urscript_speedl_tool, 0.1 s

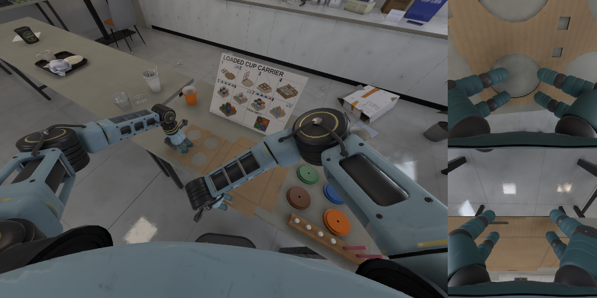R -27 608 182, 15 96 25, -87 1 50, 74, tips 18 -45 131, 19 45 131, -19 45 131, -19 -45 131. L -203 626 413, 11 99 -6, 86 -12 -49, 32, tips 19 25 109, 19 -24 109, -19 -24 109, -19 24 109. Base. Head 6 56. Camera 631, 0 83 55, 100 0 0

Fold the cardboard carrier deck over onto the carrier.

speedl(in_tool([-0.017, 0.001, 0.017, 0.00, 0.00, 0.00]), a=5) # right
rq_move(86) # right
set_thumb([0.000, 0.000, 0.000]) # right
set_index([0.000, 0.000, 0.000]) # right
set_middle([0.000, 0.000, 0.000]) # right
set_ring([0.000, 0.000, 0.000]) # right
speedl(in_tool([-0.002, -0.026, 0.014, 0.00, 0.00, 0.00]), a=5) # left
rq_move(181) # left
set_thumb([0.000, 0.000, 0.000]) # left
set_index([0.000, 0.000, 0.000]) # left
set_middle([0.000, 0.000, 0.000]) # left
set_ring([0.000, 0.000, 0.000]) # left
set_base([0.000, 0.000, 0.00])
set_head([0.00, 0.00])
